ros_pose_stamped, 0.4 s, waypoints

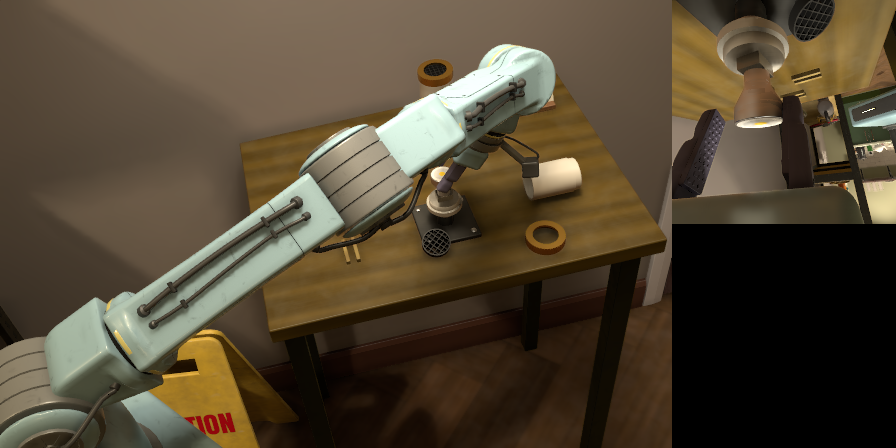R 665 -98 105, -35 37 -86, -76 -65 2, 48. Camera -33 -602 922, 48 51 -71, 63 -77 -13
pose: {position: {x: 0.6651, y: -0.0976, z: 0.1048}, orientation: {x: -0.875, y: 0.406, z: 0.245, w: 0.100}}
gripper: {position: 0.0482}

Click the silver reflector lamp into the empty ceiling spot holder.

pose: {position: {x: 0.6615, y: -0.0993, z: 0.1107}, orientation: {x: -0.875, y: 0.406, z: 0.243, w: 0.101}}
